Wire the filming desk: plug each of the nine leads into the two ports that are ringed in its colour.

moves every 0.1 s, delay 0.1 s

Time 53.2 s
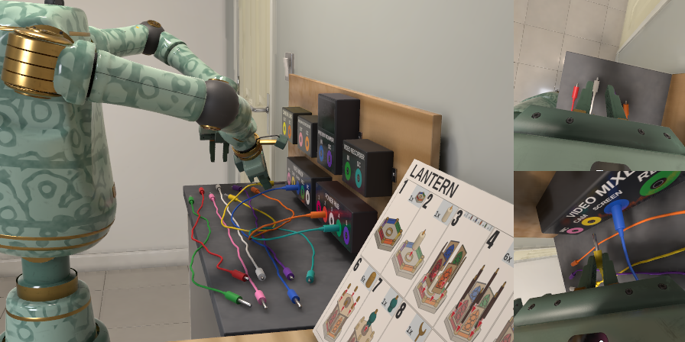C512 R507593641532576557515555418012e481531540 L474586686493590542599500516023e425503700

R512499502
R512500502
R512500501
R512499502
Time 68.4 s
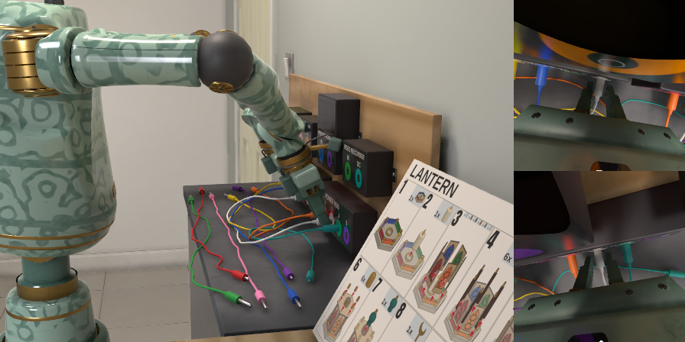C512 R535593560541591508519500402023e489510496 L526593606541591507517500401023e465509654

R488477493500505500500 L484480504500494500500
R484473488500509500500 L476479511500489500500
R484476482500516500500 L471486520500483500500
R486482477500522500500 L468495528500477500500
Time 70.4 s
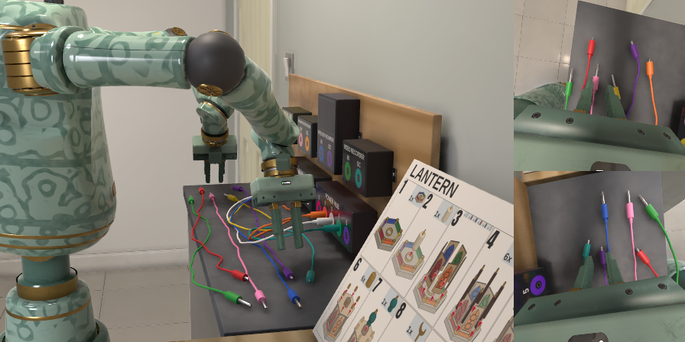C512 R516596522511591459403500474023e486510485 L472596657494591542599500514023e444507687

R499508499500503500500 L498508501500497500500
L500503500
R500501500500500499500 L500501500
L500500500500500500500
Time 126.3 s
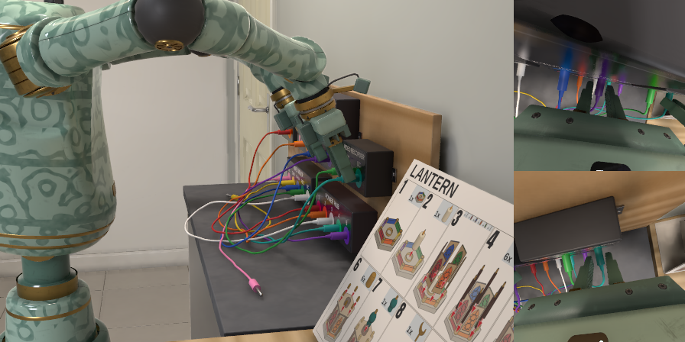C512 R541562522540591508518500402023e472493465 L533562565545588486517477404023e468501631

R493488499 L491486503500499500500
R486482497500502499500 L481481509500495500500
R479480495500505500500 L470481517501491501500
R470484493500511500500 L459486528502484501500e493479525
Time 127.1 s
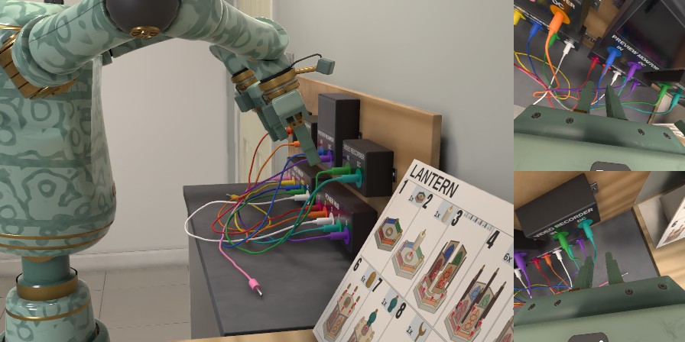C512 R524553517542591498496500400023e464488457 L511554580546589503546480413023e464487645

R462503488500521501500 L455502549503473503500
R464503488500521501500 L459501552503472503500
R467504488499522500500 L462501555503472504500
R473510491499522500500 L466501557503473504500
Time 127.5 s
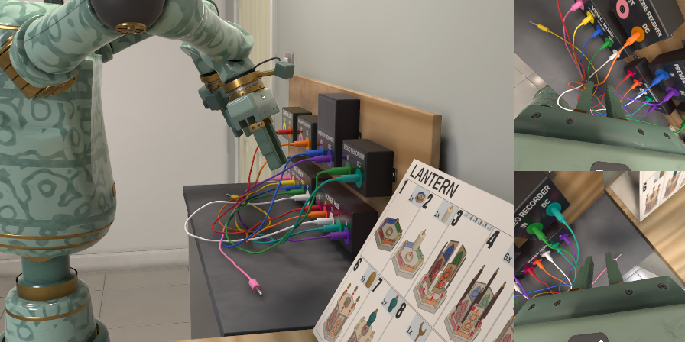C512 R509555512540591486466501406023e461487454 L492554600538590523576484437023e459481655

R480517493500521501500 L469502558503473504500
R487524495500521501500 L475507556502472504500
R492529496500521500500 L480514553502472504500e484512535
R495533497499521500500 L487523549501473504500
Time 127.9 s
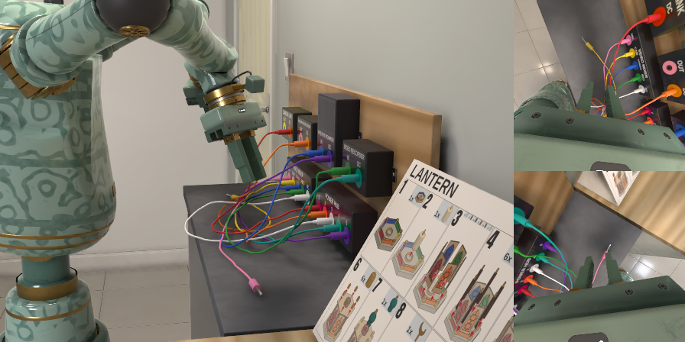C512 R500561509533591475439500421023e463489456 L479556623522590537595489470023e452481669

R498535498500520501500 L494531544501473504500
R500537499500520500500 L502540539501473504500
R501537499500520500500 L508546534501474503500
R501538499500521500500 L512551530500474503500
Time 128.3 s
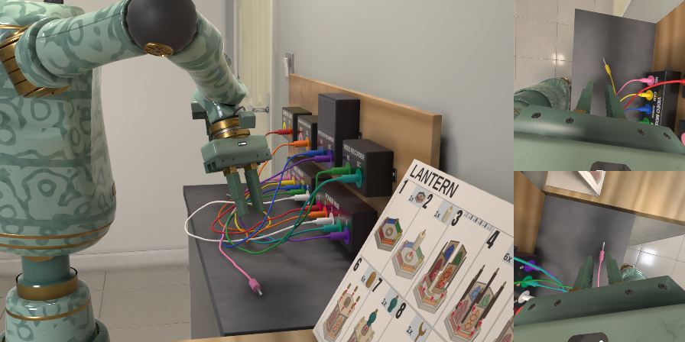C512 R499576508524591465418500443023e472495463 L477568642501591542600495508023e448490679

R501537499500520500500 L513552527500475502500
R501534499500517500500 L512546522500479502500
R501528499500514500500 L510538517499484501500
R500520499500510499500 L506528510499489500500
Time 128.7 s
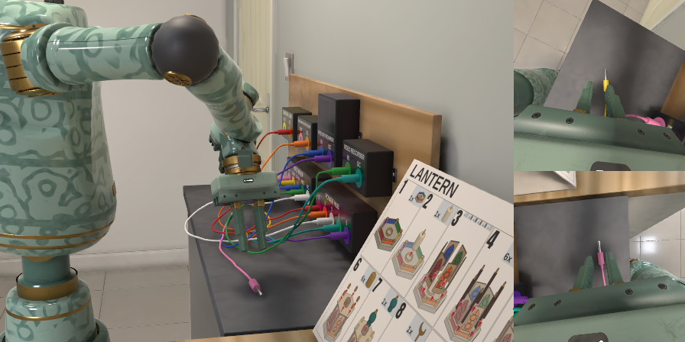C512 R500592507513590459405499469023e477506469 L482589654482590539590499543023e450506681

R499513499500506499500 L503519505500493499500
R499507500 L501509501500496499500
R500503500501501500500 L500504500
hold
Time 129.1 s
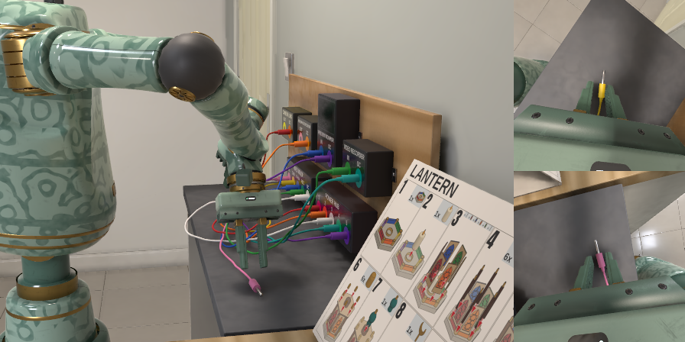C512 R500598507509590458402500479023e479510471 L484598656477590536584500554023e451512680

hold
hold
hold
R499503501500498500500 L503502500501500499503
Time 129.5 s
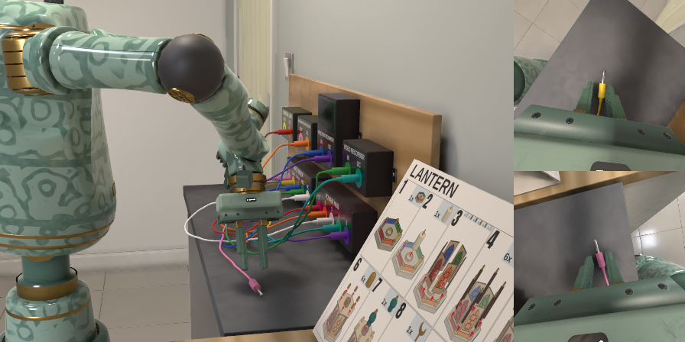C512 R500599507509591459402500479023e479511470 L484598657477591536584500554023e451513680

R499507502500496500500 L507506499501499498500
R499510503500496500500 L508510499501499498500
R499512502500497500500 L507512500501499498500
R499512501500498500500 L504511500
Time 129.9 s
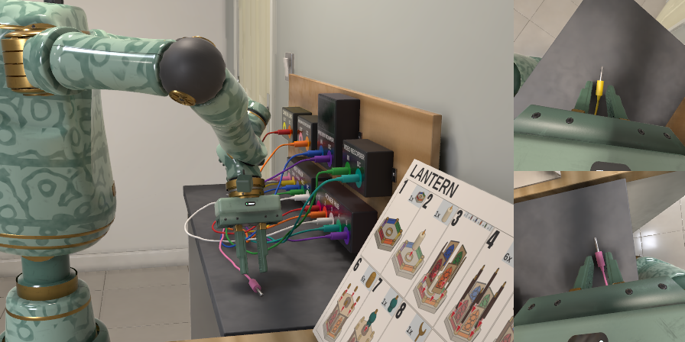C512 R500601508510591459403500475023e479512471 L486601656479591537584498555026e452514678

R500510500 L501510500
R500508500 L499508500
R499507500 L499507500
R499505500 L499505500
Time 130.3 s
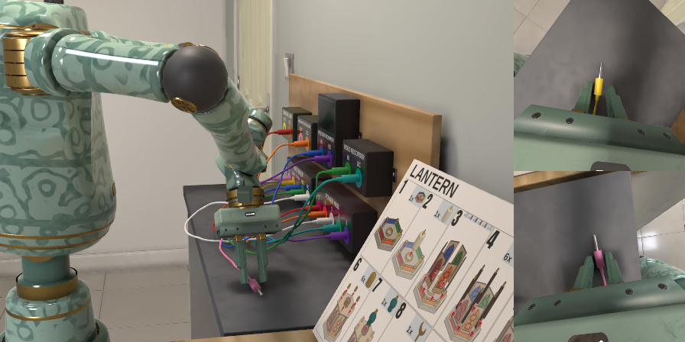C512 R500606508511591459404500474023e480515472 L487605656479591537583497555026e453517677

R500503500 L500504500
hold
hold
R500501500500500500477 L500500500500500500474
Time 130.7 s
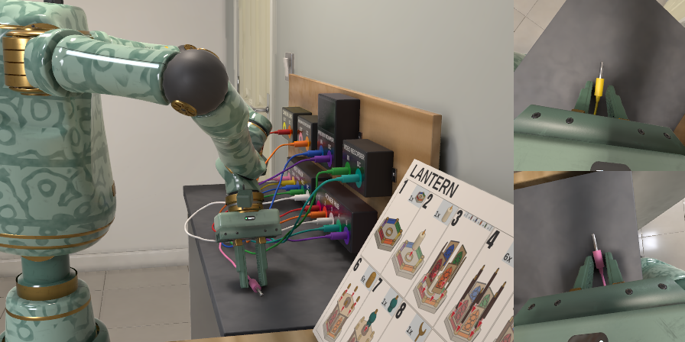C512 R500607508511591459404500474023e480516473 L487607656479591537583497555026e453518677

hold
L500500500
R499501500
R499500500 L499499500
R499493500 L499494500
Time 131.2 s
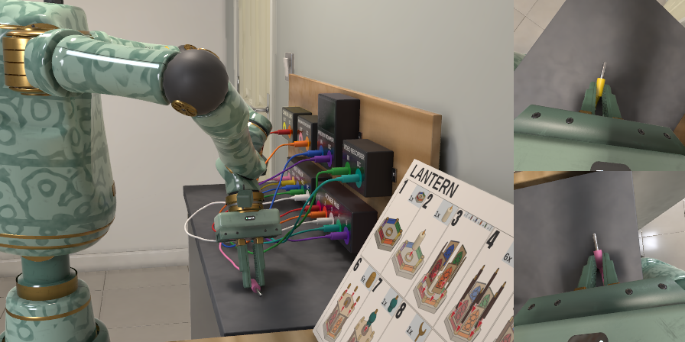C512 R500607508511591459404500474013e480516473 L487607656479591537583496555012e453518677

R499484500500499500500 L499487500500501500500
R500471502500496499500 L497481500500506500500
R500461503500492499500 L496478501500512501500
R500450504501489498500 L494476502500517501500
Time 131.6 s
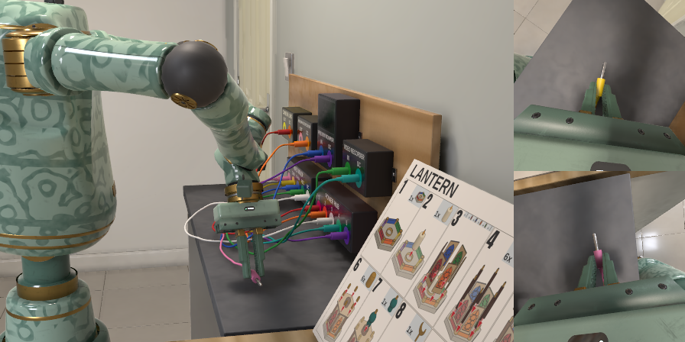C512 R500601509513591460404500471013e479512471 L487603656481591538585496552012e452515678

R500442504501487498500 L493475502500520501500
R500438505501486497500 L493476502500521501500
R500438506501486497500 L495476502500521501500
R501440511501485498500 L497477501500521501500
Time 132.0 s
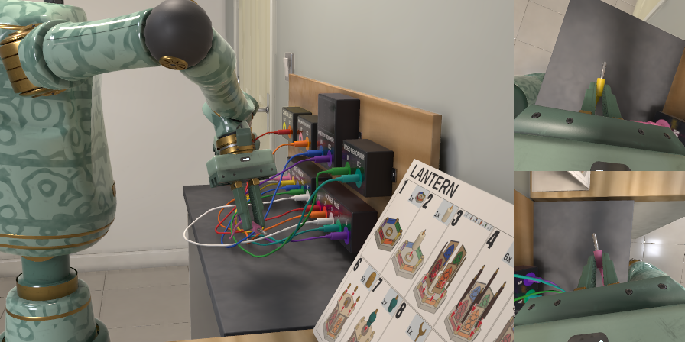C512 R500578510523591465411504454013e474497465 L485592657491590542596497526012e449506682

R502442518501483498500 L498477501500521500500
R502449532502481497500 L499477502499521500500
R503460545502480497500 L500476502499521501500
R504475555502481497500 L501477502500521501500
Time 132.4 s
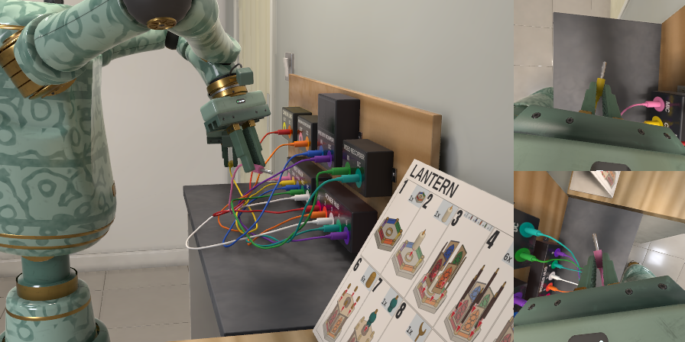C512 R500554518534590474425509434013e469484464 L484583658504591542600497496012e444497686

R504488561503483498500 L501477502500521501500
R504496563503484498500 L502477502500521501500
R504499565504484498500 L502476502500521500500
R504500565504484499500 L502477502500521500500
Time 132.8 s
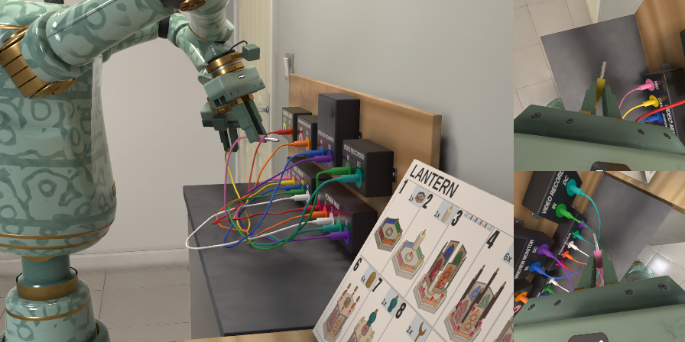C512 R502547542542590486445513418013e477479480 L484573659516591539594499465012e437490689

R504500565504484499500 L503478502500521501500
R504500564504485498500 L505480502500521501500e480495511
R504501564504485498500 L506481503500522500500e479503513
R504500565504484499500 L506483503500522500500e479507514
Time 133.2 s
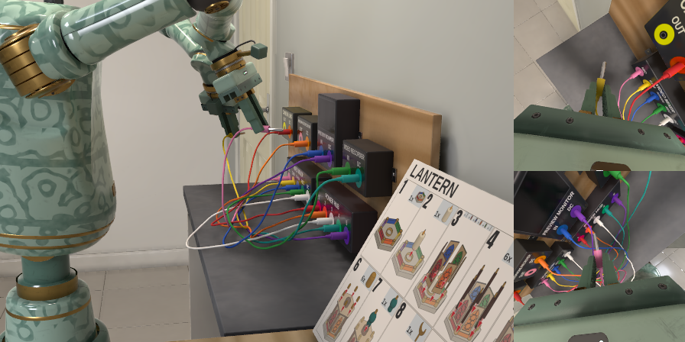C512 R503547569545589500465518408013e483480499 L486564659527591532578499438012e429486694

R504500565504484499500 L507485504500521500500
R504502564504484499500 L510490504500521500500
R505504563504484499500 L513494505500521500500
R505510562504483500500 L517500506501521500500e492511507
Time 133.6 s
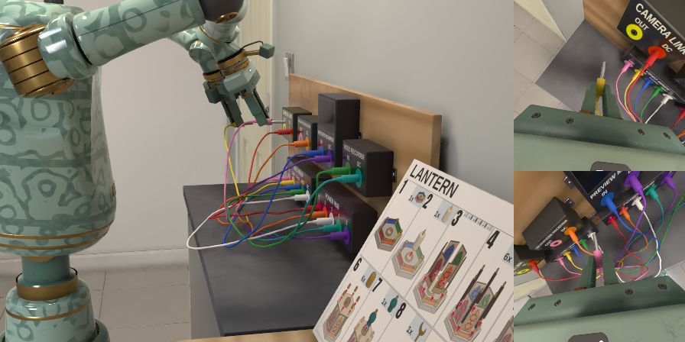C512 R505547596544589514487522403013e485484518 L489558661535591523555499417012e421488698

R504517558504483500500 L520504507501521500500e496515506
R504527542504486499500 L519507507500519500500
R505532523503489499500 L517506506500515500500
R507527509502492500500 L513506503500510500500
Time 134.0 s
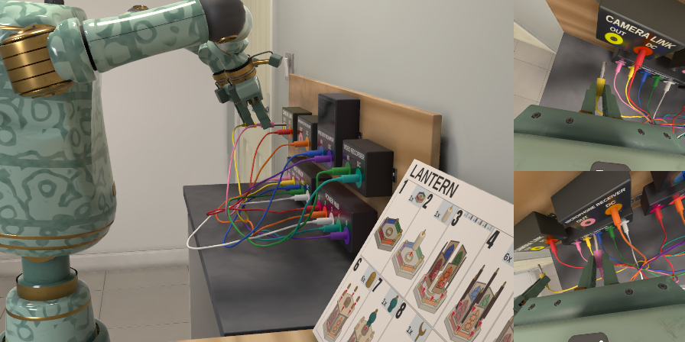C512 R506554620540588527509526404013e485493533 L497559664540591512528500404012e419493701

R509517503501495500500 L510506501500506500500
R507508501501498500500 L506505501
R503504501
R501501500
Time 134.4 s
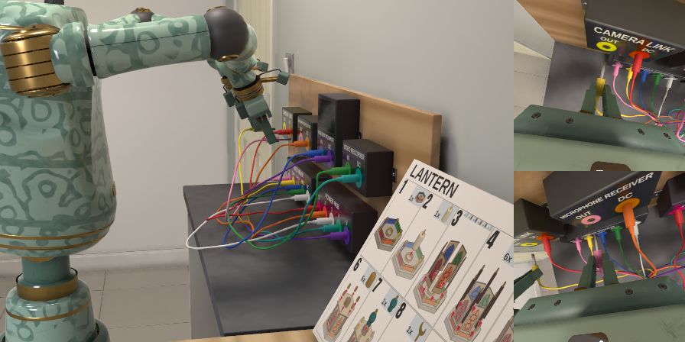C512 R509562622537587532517528405013e486500534 L502562665541591508518500402012e421494700

hold
R500499499500499500500
hold
R499500500500500500500
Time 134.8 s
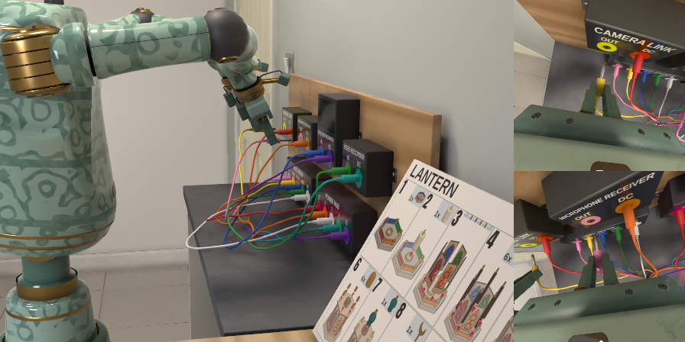C512 R510563622537587533517528406013e486500533 L502562665541591508518500402012e421494700

hold
hold
R502499501 L503499501
R505499501500499501500 L507499503
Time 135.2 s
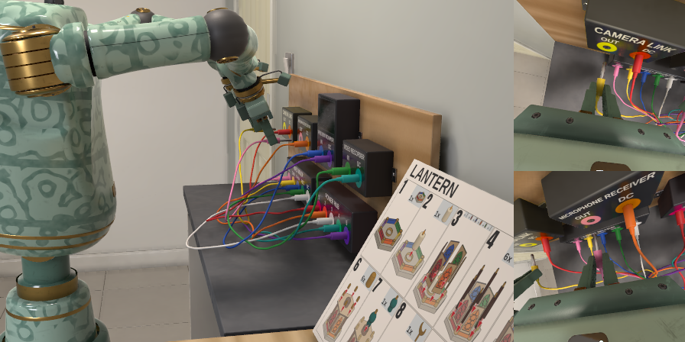C512 R510563623537587533517528406013e486500533 L502562665541591508518500402012e421494700

R509499502 L510499503500501499500
R512499502 L512499503
R512499502 L512499503
R511500502 L512499502
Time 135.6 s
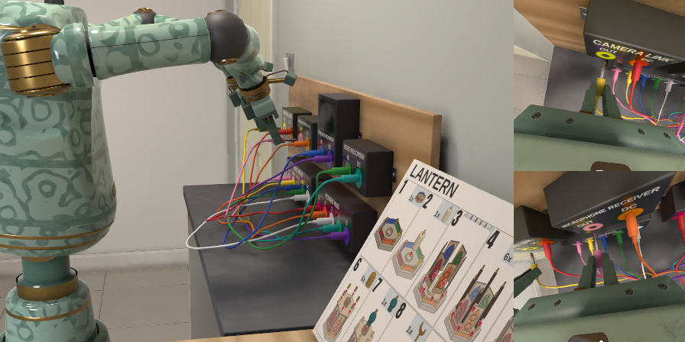C512 R513563623536587533518528406013e486501534 L506562666542591507518500402012e423494699

R511500502 L512499502
R512500501 L511499502
R513500501500500499500 L512500502
R513500500500500498500 L512499502501500499500
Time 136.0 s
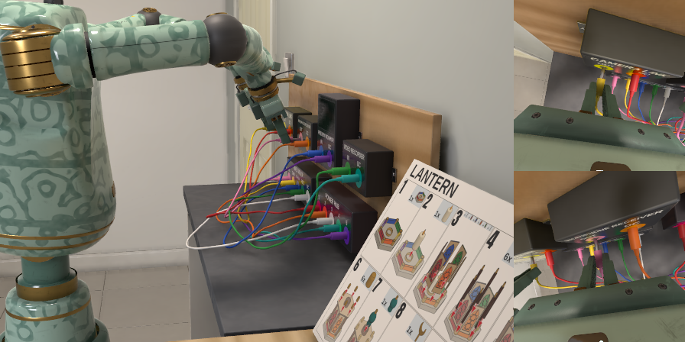C512 R518563624535588533518528406013e485502536 L510562667541591507518500402012e426494698

R516500501 L514499503501500498500
R517499500 L515499503
R519499500501501497500 L517499504501500497500
R521500500 L519499504
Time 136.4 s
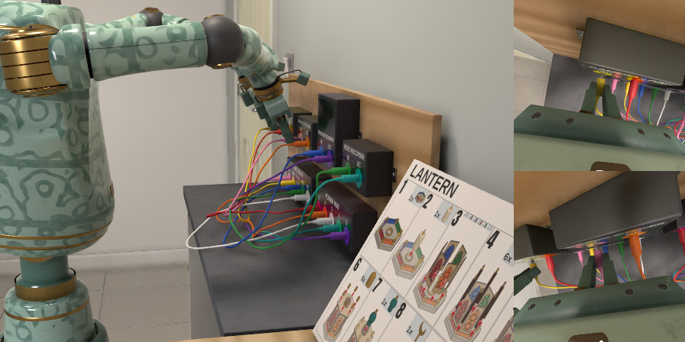C512 R520562625535588533519528406013e485504537 L513562668541591508518500402012e429494696

R520500500 L517499504
hold
hold
hold
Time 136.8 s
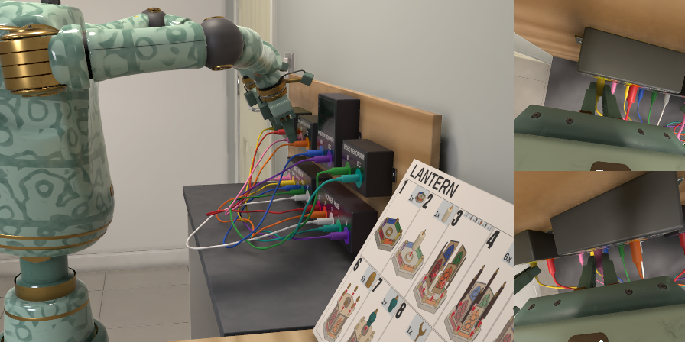C512 R522562625535587533519528406013e485504537 L515562668541591508518500402012e431495695

R516500499 L513499503501500496500
R518500498500502496500 L515499503501500495500
L516499503
hold
hold
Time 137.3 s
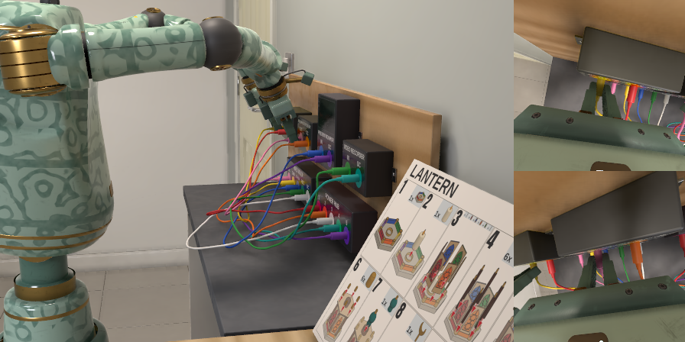C512 R522562625536587533519528406013e485504538 L515562668542590508518500402012e431495695

R507500499501502498500 L507499501500500498500
R500500500500502500500 L500499500500500499500
R498500500 L499499499500500500500
hold
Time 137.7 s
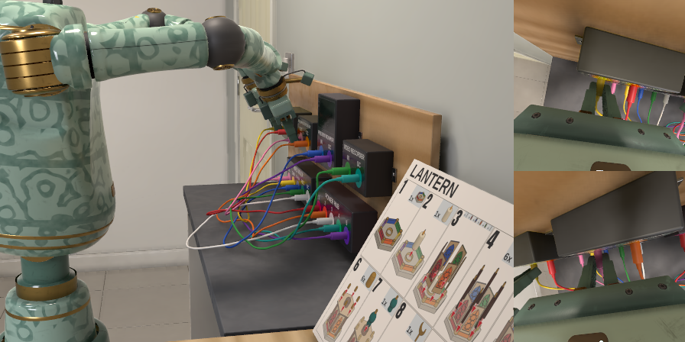C512 R522562625536587533518528406013e485503537 L515562668542591508518500402012e430494696

hold
R499500498500500500500 L500499499 B500500500
L499499499500500500500
hold
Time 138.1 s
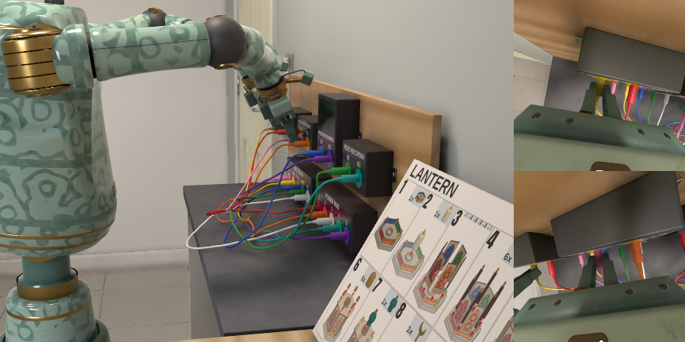C512 R522563625536587533518528406013e485503537 L515562668541591508518500402012e430494696

hold
hold
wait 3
R499500499500500500510 L499499499500500500511
hold
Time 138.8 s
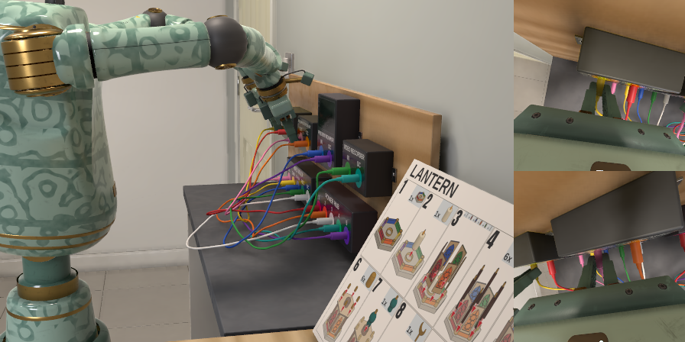C512 R522563625536587533518528406015e485503537 L515562668541591508518500402017e430494696

hold
R497495498 L497496500
R493489496 L494489500500500499500
R486481493499501500500 L486480498500499499500
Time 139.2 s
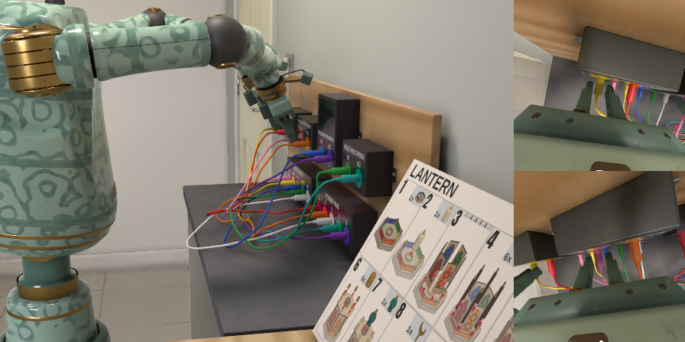C512 R522562624536587533518528406023e485503537 L514561668541591508518500402023e429494696

R478474490497503500500 L477473495500498500500
R466473489493507499500 L464474493500493500500
R452479489487512499500 L451479491500488500500
R447486490484514499500 L447485491500486500500
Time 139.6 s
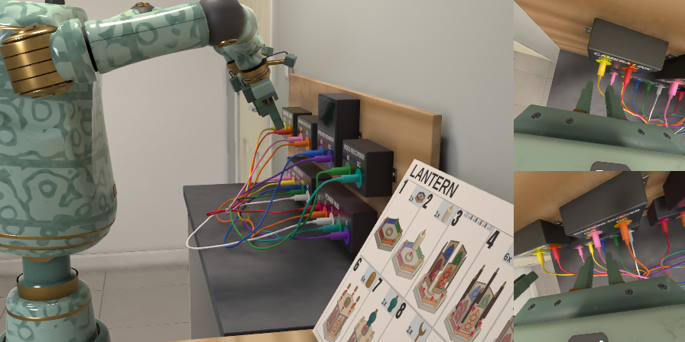C512 R511552620539589524511521403023e484493535 L503551666542590511525500403023e422491699

R452489492485513500500 L453489492500487501500
R465492493489510500500 L465493493500490501500
R477495495493507500500 L477495495500493501500
R486497497496504501500 L487497497500496501500
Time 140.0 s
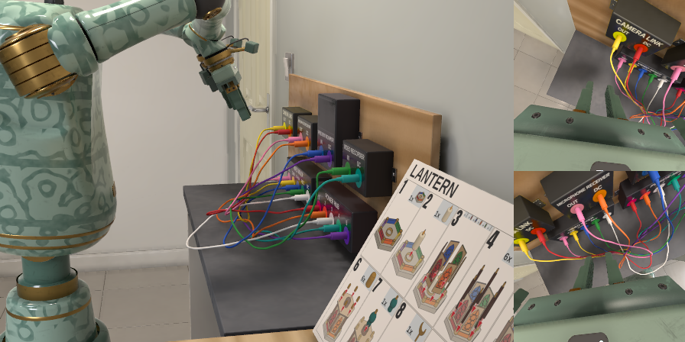C512 R493548617542591501495503400023e476481545 L485546663540590517540500408023e412490703

R493498499 L493499498
R497499499
R499500499499500500500
L500499500
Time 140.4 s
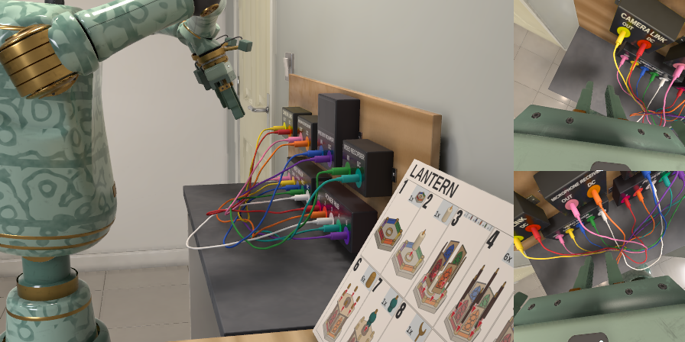C512 R490547616541591497493501400023e474480547 L483546662539590518543500409023e410490703

hold
hold
hold
hold
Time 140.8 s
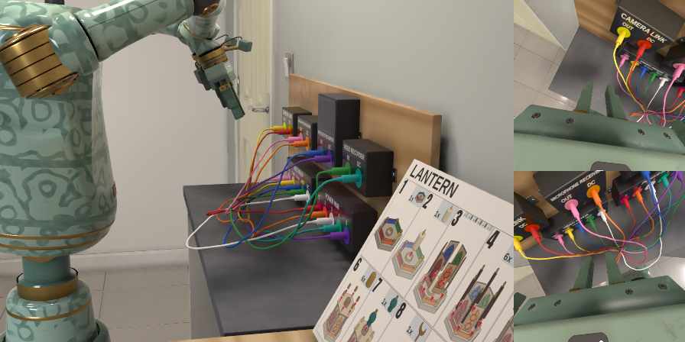C512 R490547616541591497492500400023e474480548 L483546662538591518542500409023e410490703

hold
hold
hold
hold
